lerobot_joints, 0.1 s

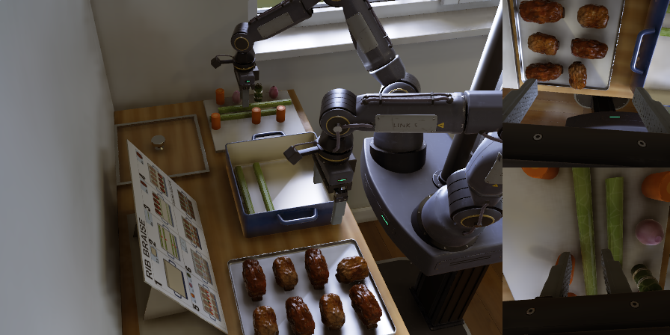R joints 29 29 -2 85 -20 57 -20, 450 -472 942, 0 0 -100, -3 -100 0, 33. L joints -16 11 2 94 -20 83 23, 408 179 1142, 0 0 -100, 0 -100 0, 110. Torso joints 537. Base. Camera 729 889 1946, -16 -71 -68, -98 22 0
{"right_j1.pos": 29.3, "right_j2.pos": 29.4, "right_j3.pos": -1.5, "right_j4.pos": 85.0, "right_j5.pos": -19.6, "right_j6.pos": 56.7, "right_j7.pos": -19.6, "right_grip.pos": 30, "left_j1.pos": -16.5, "left_j2.pos": 10.7, "left_j3.pos": 2.3, "left_j4.pos": 93.8, "left_j5.pos": -19.6, "left_j6.pos": 82.7, "left_j7.pos": 22.5, "left_grip.pos": 100, "t1.pos": 537.0, "forward.pos": 0.0, "left.pos": 0.0, "turn_left.pos": 0.0}

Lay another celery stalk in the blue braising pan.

{"right_j1.pos": 29.6, "right_j2.pos": 30.7, "right_j3.pos": -1.8, "right_j4.pos": 85.5, "right_j5.pos": -19.8, "right_j6.pos": 54.8, "right_j7.pos": -19.4, "right_grip.pos": 30, "left_j1.pos": -16.5, "left_j2.pos": 10.7, "left_j3.pos": 2.3, "left_j4.pos": 93.8, "left_j5.pos": -19.6, "left_j6.pos": 82.7, "left_j7.pos": 22.5, "left_grip.pos": 100, "t1.pos": 537.0, "forward.pos": 0.3, "left.pos": 0.2, "turn_left.pos": 0.0}
